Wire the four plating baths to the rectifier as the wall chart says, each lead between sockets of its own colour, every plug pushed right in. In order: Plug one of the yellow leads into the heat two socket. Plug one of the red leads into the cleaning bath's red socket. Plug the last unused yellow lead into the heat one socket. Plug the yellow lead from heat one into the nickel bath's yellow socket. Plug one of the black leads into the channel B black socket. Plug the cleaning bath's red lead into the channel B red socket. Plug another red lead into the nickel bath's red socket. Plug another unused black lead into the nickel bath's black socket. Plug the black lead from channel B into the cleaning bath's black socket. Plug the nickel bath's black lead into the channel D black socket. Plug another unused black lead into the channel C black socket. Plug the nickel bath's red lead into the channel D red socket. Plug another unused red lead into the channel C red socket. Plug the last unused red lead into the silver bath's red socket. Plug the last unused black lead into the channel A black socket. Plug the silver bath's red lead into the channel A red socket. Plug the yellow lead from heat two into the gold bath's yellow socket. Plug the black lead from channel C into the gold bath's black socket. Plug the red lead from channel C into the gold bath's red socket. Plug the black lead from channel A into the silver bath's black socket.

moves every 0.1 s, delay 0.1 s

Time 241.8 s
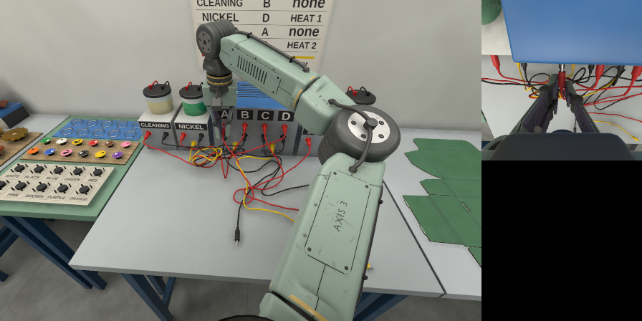C541 R491590390500600503600500494011e548551322

R501500510500500500500
R501500511
R501500512e494498502
R501500512e494497502
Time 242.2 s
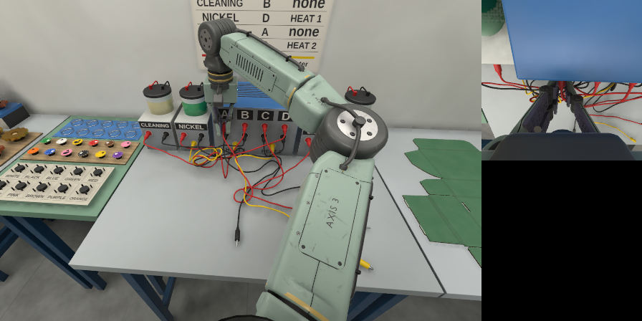C541 R491590394500600502600500494011e545552324

R501500511
R501501510
hold
R500501504
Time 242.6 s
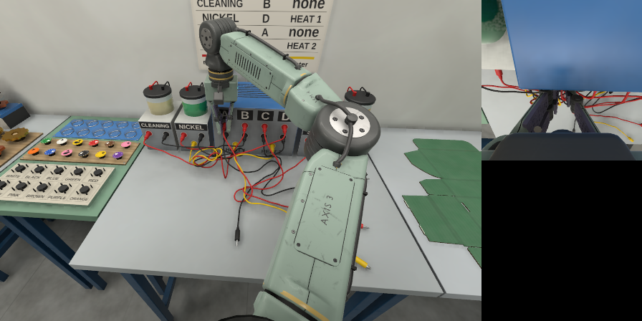C541 R491590396500600501600500494011e543552325

R500501501
hold
R500500501
hold
